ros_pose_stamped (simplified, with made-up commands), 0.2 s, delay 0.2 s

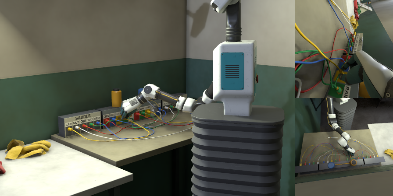R 628 -347 876, 56 -36 -74, 55 84 0, 2, tips 14 33 125, 16 56 127, 6 45 63, -10 43 56, -22 42 51. Base. Camera -166 1759 1442, 29 -94 -20, -96 -30 -1
pose: {position: {x: 0.6282, y: -0.3469, z: 0.8762}, orientation: {x: 0.266, y: 0.895, z: -0.101, w: 0.343}}
gripper: {position: 0.0022}
thumb: {thumb_x: 0.0141, thumb_y: 0.0332, thumb_z: 0.1252}
index: {index_x: 0.0159, index_y: 0.0558, index_z: 0.1267}
middle: {middle_x: 0.0061, middle_y: 0.0449, middle_z: 0.0628}
ring: {ring_x: -0.0101, ring_y: 0.0434, ring_z: 0.0555}
little: {little_x: -0.0217, little_y: 0.0416, little_z: 0.0508}
base: {forward: 0.0000, left: 0.0000, turn_left: 0.000}

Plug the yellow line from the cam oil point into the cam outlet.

pose: {position: {x: 0.6309, y: -0.3488, z: 0.8762}, orientation: {x: 0.266, y: 0.895, z: -0.101, w: 0.344}}
gripper: {position: 0.0000}
thumb: {thumb_x: 0.0171, thumb_y: 0.0492, thumb_z: 0.1202}
index: {index_x: 0.0182, index_y: 0.0396, index_z: 0.1214}
middle: {middle_x: 0.0062, middle_y: 0.0447, middle_z: 0.0631}
ring: {ring_x: -0.0102, ring_y: 0.0437, ring_z: 0.0552}
little: {little_x: -0.0213, little_y: 0.0415, little_z: 0.0509}
base: {forward: 0.0000, left: 0.0002, turn_left: 0.000}
